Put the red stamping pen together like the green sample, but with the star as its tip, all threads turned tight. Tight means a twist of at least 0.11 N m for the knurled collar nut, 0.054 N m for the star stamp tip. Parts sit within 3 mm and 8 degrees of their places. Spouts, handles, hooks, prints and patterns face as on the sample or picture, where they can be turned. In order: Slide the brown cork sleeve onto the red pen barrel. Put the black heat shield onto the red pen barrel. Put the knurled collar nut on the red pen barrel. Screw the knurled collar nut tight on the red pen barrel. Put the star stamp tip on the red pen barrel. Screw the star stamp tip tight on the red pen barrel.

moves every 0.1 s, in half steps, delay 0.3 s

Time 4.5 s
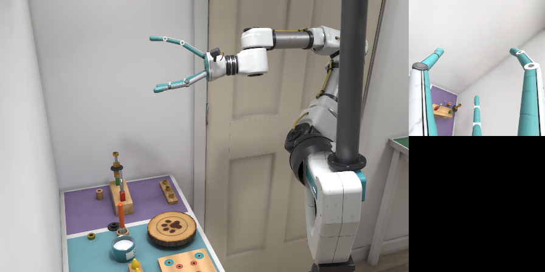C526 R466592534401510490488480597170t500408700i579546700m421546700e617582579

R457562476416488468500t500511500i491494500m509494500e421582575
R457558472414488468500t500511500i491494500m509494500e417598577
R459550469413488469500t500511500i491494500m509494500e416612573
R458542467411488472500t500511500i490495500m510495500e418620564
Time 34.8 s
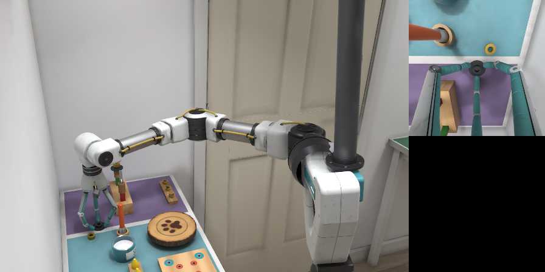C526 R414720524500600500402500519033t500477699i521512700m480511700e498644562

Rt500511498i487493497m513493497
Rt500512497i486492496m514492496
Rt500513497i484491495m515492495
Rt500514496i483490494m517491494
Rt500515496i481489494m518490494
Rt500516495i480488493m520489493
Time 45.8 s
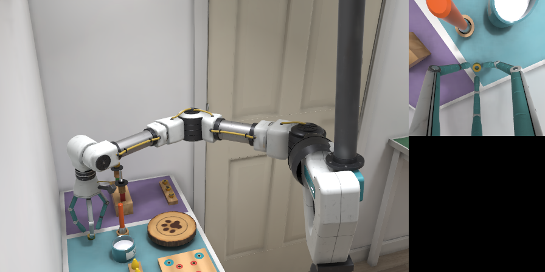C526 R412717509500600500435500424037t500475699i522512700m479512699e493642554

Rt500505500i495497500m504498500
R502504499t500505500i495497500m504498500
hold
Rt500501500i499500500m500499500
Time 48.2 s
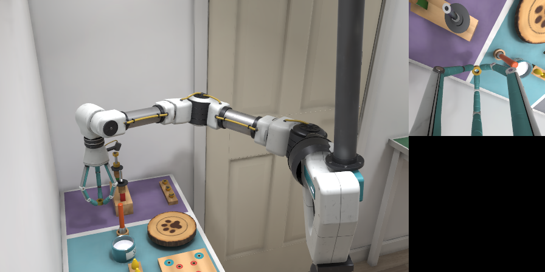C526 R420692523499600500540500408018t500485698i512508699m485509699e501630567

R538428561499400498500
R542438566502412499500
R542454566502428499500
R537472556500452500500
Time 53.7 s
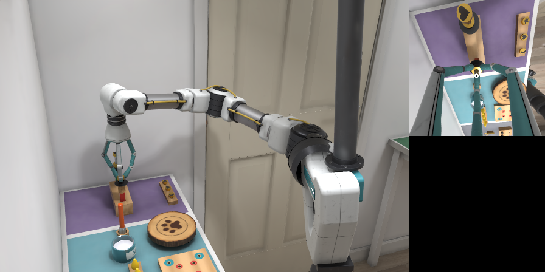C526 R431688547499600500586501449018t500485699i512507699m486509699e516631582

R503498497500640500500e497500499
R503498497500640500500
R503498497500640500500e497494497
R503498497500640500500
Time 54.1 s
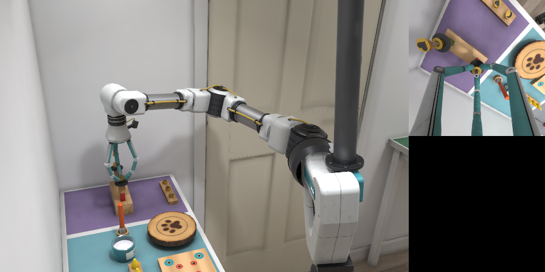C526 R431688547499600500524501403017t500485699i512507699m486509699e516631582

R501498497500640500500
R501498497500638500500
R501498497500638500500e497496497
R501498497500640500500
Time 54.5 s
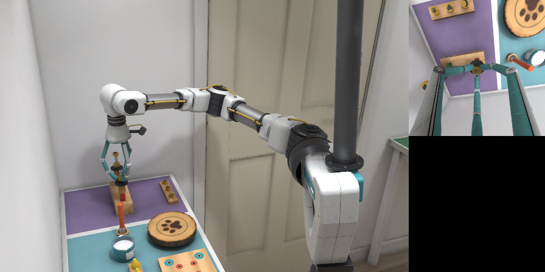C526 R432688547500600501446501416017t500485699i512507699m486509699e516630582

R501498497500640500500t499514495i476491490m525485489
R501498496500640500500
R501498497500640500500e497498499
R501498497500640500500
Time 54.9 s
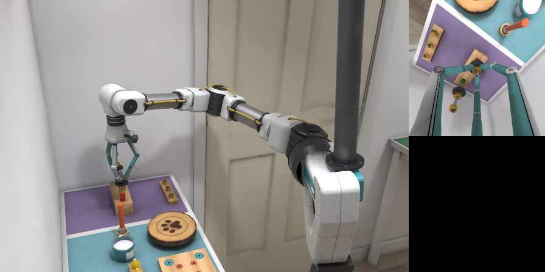C526 R431688547500600501402501481017t500485699i512507699m486509699e515629582

R501498497500640500500
R499498498500638500500e500498500
R502498499500638500500
R502498499500640500500
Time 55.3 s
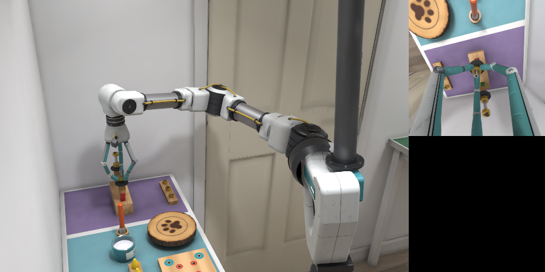C526 R431688547501600500419501558017t500485699i512507699m486509699e515629581

R502498499500640500500e503496501
R502498499500636500500
R502498499500620500500
R501498497500602500500
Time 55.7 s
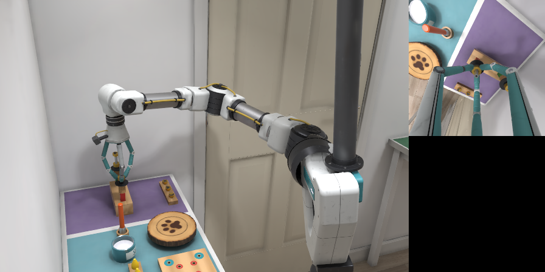C526 R431688547501600499486501599018t500485699i512507699m486508699e515628582

R501498497500588500500e502488499
R501500491500568500500t499507498i488495496m513493495e507446496
R503500491500542500500t500499500i500500501m500500501
R505500496502498499500i501500500m499500500
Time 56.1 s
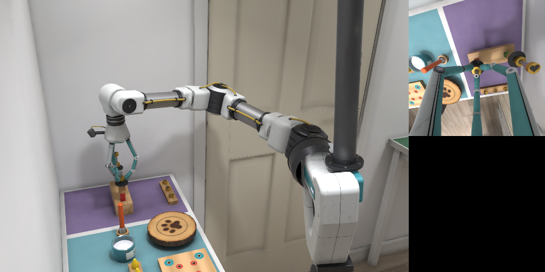C526 R431688547500600499551501586017t500485699i512507699m486508699e516627582

R504500501500444500500t500498500i501501500m498500500
R505500503500400500500t500498500m498500499
R504498501501376502500t500497500i501501500m498501500
R504496499501368502500t500497500i502501500m498502500
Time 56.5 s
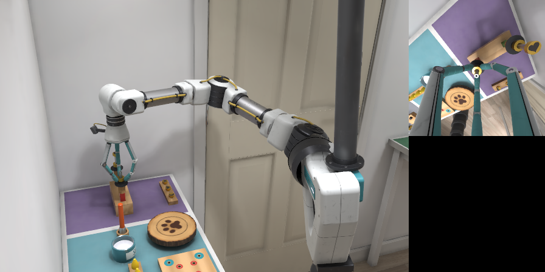C526 R431688546500600499567500575021t500484699i515508700m484509699e516621581

R501496497500366500500m499501500
R501496497500366500500i502501500e501446489
R502498499500366500500i503501500e502436487
R504494499501366502500
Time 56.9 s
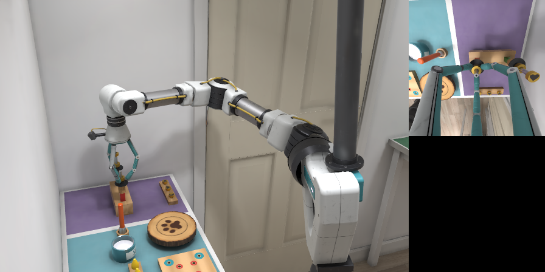C526 R431689547500600499503501600027t500480699i516510700m482510699e516623582

R504496501500366500500t500499501m499500501e499492498
R502500499500366500500t500498501
R502498499500366500500
R503496497500366500500e498508501
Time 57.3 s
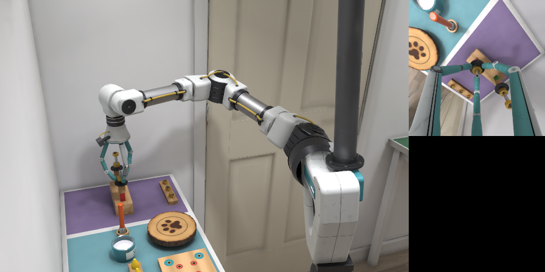C526 R431688547500600500432500573029t500480699i519511700m482511699e517616580

R504496499500366500500
R502496499500366500500
R501498497500366500500
R502498499500366500500e499514503
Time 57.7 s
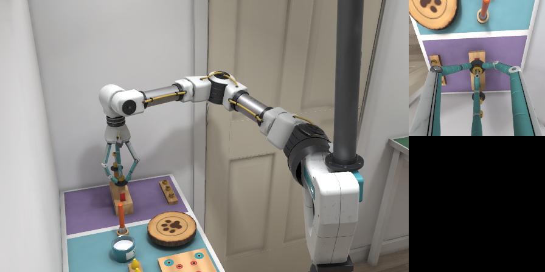C526 R431689547501600500400501504031t500478700i519511700m481511700e517617581

R501498497500364500500
R501496497501364502500e498506501
R501496497501366502500
R503496497501366502500
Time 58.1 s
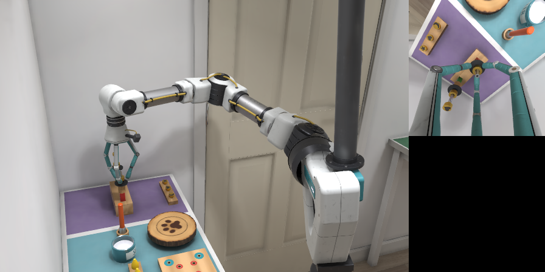C526 R431689547500600500426501433031t500478700i519511700m481511700e517619581

R503498497500366500500e498510501
R501498497502366499500
R501496497500366500500
R501496497501366502500e498508501
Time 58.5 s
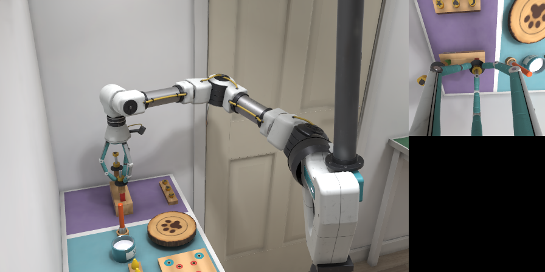C526 R431689547499600500495500400031t500478700i519511700m481511700e517620582

R502498499500366500500
R502498499500366500500
R503498497500366500500e498510501
R501498497501364502500t500506500i495498500m505498500
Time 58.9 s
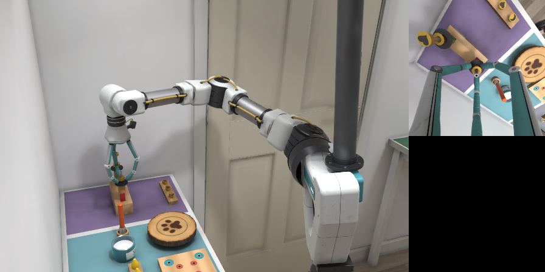C526 R431689547499600500566500425031t500478700i519511700m481511700e517621582

R501496497501364502500e500502500
R502496499501388502500t500506500i495497500m505498500
R502496499500430500500t500506500i496497500m505497500
Rt500502499i498498499m502498499
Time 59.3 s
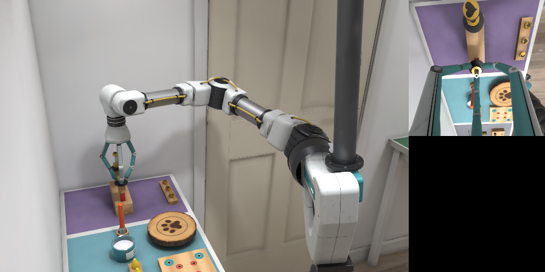C526 R431689547500600500600500494026t500481700i517510700m483510700e517623582

Rt500509497i490494496m511494496
Rt500516494i481489492m521489491
Rt500520492i477486489m526486488
R503496497500508500500i477487490
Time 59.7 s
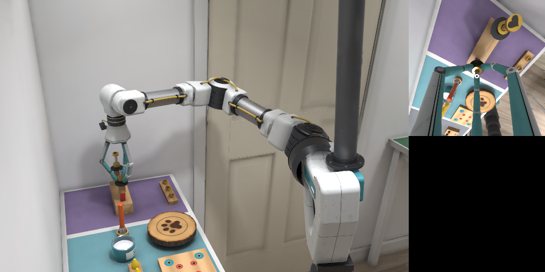C526 R431689547500600499594500534021t500484700i514508700m484509700e517623582

R503496497500546500500m525485489
R504496499500592500500i477488490
R504496499501626502500t500517494m524484489e500494500
R504496499500638500500
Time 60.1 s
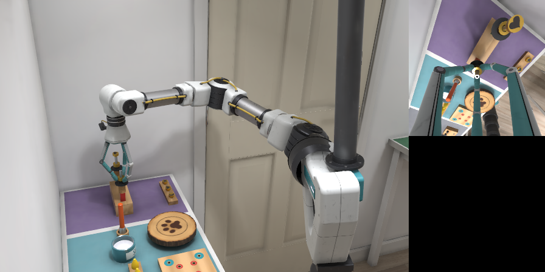C526 R431689547500600499595500531017t500486698i513507699m486509699e517623582

R505496496500642500500
R503496497500644500500i476490490m524483489e499492498
R503496497502644499500
R503496497502644499500
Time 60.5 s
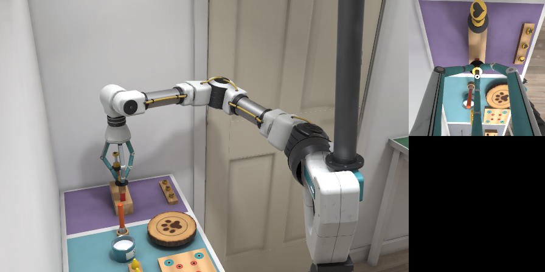C526 R431689547499600500593500464017t500486698i513507699m486509699e517622582

R503496495500644500500
R503496497500644500500e497496497
R503496497500644500500
R503496495500644500500e496490495
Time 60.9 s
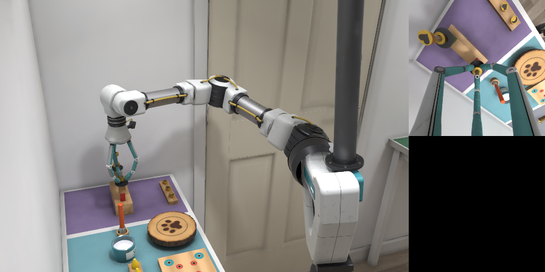C526 R431689547500600501536501407017t500486698i513507699m486509699e517621582

R501496496500644500500i476490490
R501496497500644500500e496486493
R501496497500644500500
R501496497500644500500
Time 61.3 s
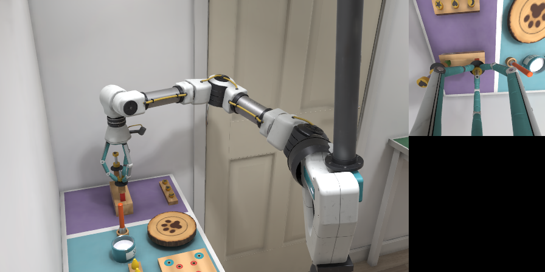C526 R431689547500600501455501411017t500486698i513507699m486509699e517619581

R501498497500644500500e497496497
R501498497500644500500i475491490
R501496497500644500500e496490495
R501496497500642500500
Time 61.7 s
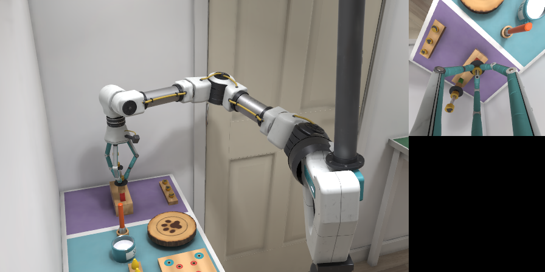C526 R431689547500600500404501474017t500486698i513508699m486509699e517617581

R502496499500642500500
R502496499500644500500
R502496499500644500500
R502496499500644500500
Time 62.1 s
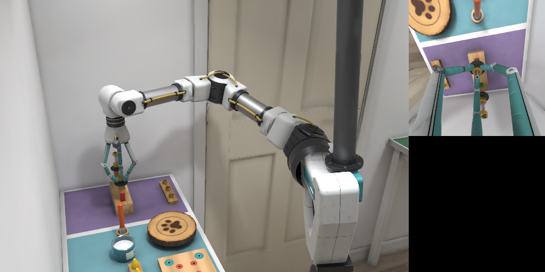C526 R431689547501600500415501553017t500486698i512509699m485509699e517616580

R502496499500644500500
R502496499500644500500e502478493
R504496499500644500500
R504496499500636500500t500512496i482492493m519488492
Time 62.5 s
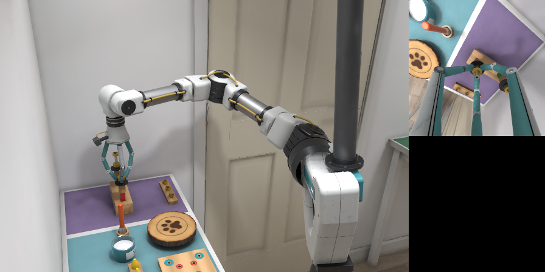C526 R431689547501600499483501599017t500486698i512509699m485508700e517616580

R505496496500600500500t500504499i494497498m507496498e501490497
R503496497500550500500t500499500i501500500m499500500
R503496495501480502500t500499500i501501500m499500500
R503496495501422502500t500499500i501501500m498500500
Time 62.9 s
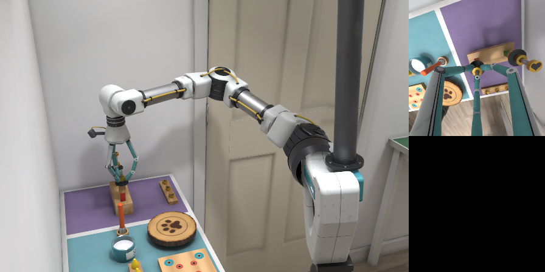C526 R431689547500600499560501580018t500486698i512509699m485509700e518612580

R503498497500384500500t500498500i501502500m498501500e498512501
R504498499500370500500t500495500i504502500m497502500
R501498497500366500500t500495500i504502500
R501496497500366500500t500496500i504501500m499501499e496514499
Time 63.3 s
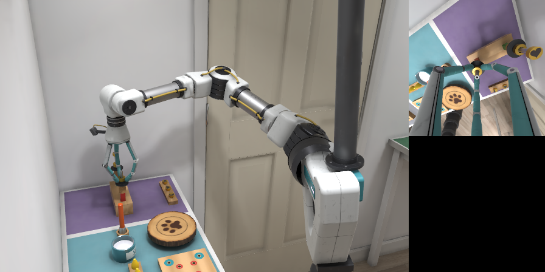C526 R431689547500600499549501587023t500484699i514510699m482509700e518613580

R504496499500366500500i502500500
R504496499500366500500
R504498499501366502500e496514501
R502498499501366502500
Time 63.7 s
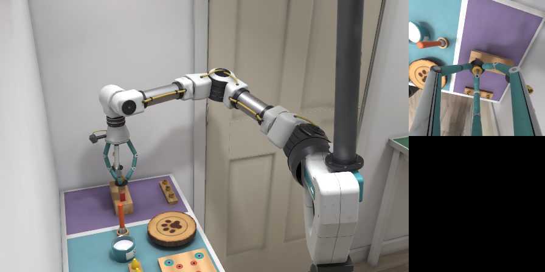C526 R431689547501600499475501597031t500479699i518512699m480511700e517615580

R502498499500366500500e498508501
R503496497500366500500
R501496497500364500500
R501498497500364500500e498510501
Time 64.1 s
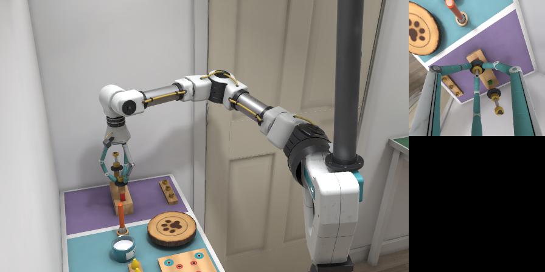C526 R431689547500600500414500551031t500478699i519512699m480511699e517617581

R502498499500366500500
R502496499500366500500
R503496497501366502500e499512503
R501498497501366502500
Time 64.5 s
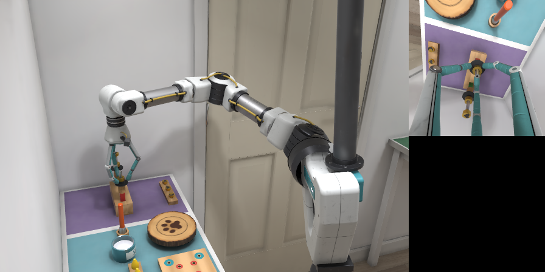C526 R431689547501600500403501475031t500478699i519512699m480511699e517618581

R501498497501366502500
R501496497500366500500e498510501
R502496499502366499500
R501496497502366499500e497506499
